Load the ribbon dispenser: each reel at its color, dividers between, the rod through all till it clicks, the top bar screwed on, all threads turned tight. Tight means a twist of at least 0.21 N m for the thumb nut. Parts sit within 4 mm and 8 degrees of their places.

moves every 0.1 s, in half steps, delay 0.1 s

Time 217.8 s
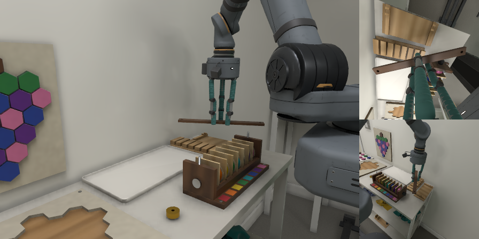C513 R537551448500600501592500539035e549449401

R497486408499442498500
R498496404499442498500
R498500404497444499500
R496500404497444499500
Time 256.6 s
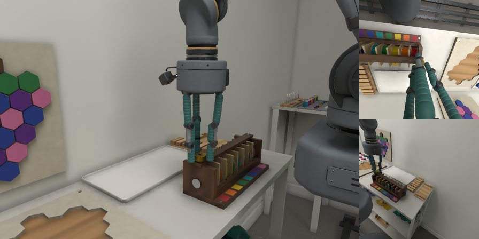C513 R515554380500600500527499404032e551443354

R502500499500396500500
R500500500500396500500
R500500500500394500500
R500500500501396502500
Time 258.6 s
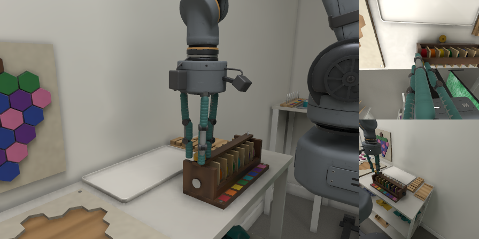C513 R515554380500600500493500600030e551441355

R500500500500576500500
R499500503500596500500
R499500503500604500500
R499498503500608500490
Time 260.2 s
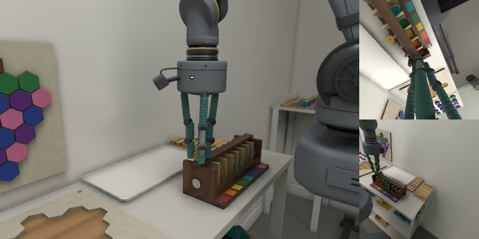C513 R515554379500600500590500456026e551441354

R500500500500508500500
R500500500500518500500
R500500500500522500500
R500500500500520500500
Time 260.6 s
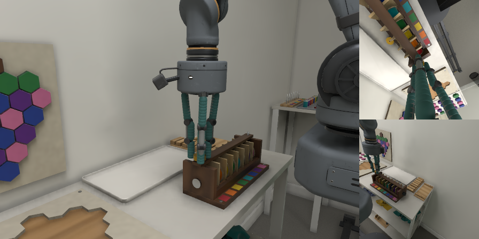C513 R515554379500600500586500449026e551441354

R500500500500518500500
R500500500500518500500
R500500500500520500500
R500500500500520500500
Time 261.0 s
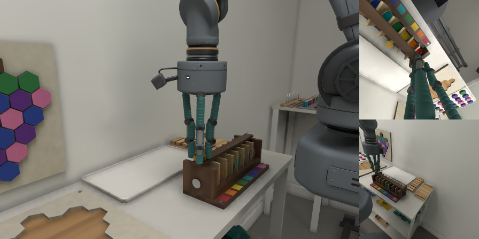C513 R515554379500600500580500440026e551442354

R500500500500514500500
hold
hold
R500500500500504500510
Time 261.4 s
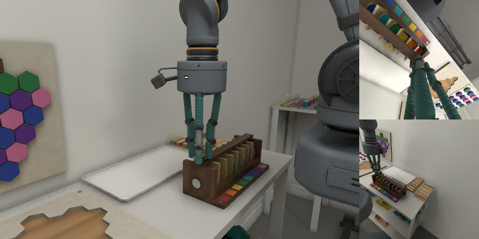C513 R515554379500600500576500435026e551442354

hold
hold
hold
hold
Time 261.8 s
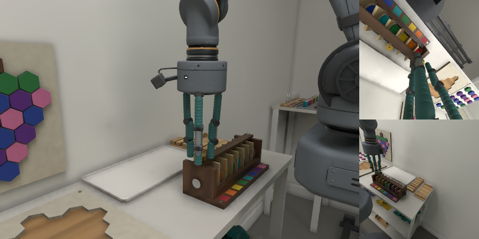C513 R515554379500600500575500434036e551442354

hold
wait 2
R501490502
R501478504
R502464518
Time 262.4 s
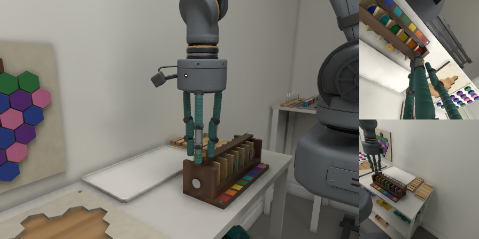C513 R515553380500600500575500434036e551441354

R506454542
R508460575500498500500
R509476604500496500500
R510504608499496498500
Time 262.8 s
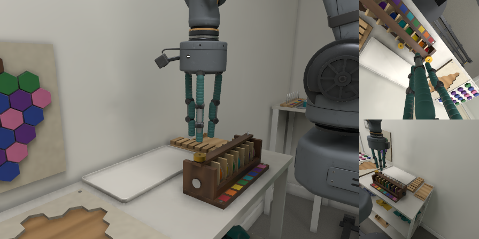C513 R516544391500600500575500434036e554440356

R511538589499496498500
R506572557500496500500
R502598527503496501500
R502596506
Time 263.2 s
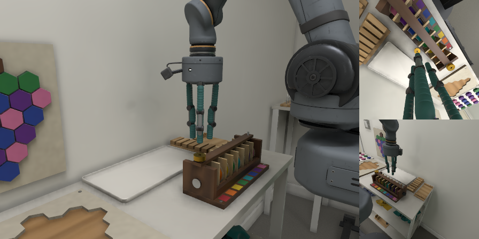C513 R518552408500600499577499437036e546443371

R499572498503498501500
R499542498
R501518497
hold
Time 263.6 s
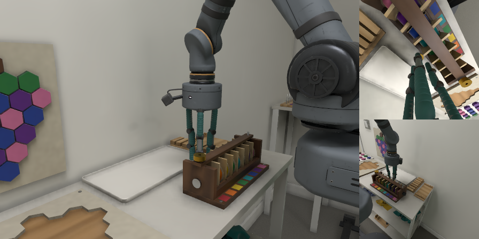C513 R518568409500600499578500438036e540449380

hold
hold
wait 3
R500504500500498500497
R498510501
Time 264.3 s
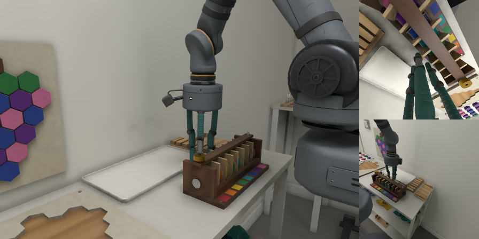C513 R518569408500600500578500438036e540449380

R498518501e495514504
R500524500
R503528497
R504528499
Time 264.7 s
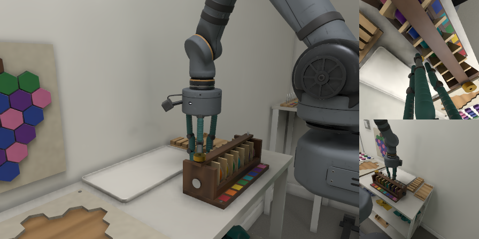C513 R518572408500600500579500439033e539451381

R502522499
R501514497
R502508499
R502504499
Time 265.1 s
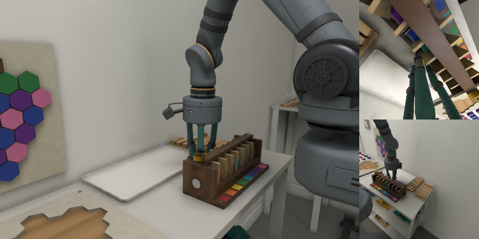C513 R518577408500600500579500438033e537454383

hold
hold
R502500499500500500485
hold
hold
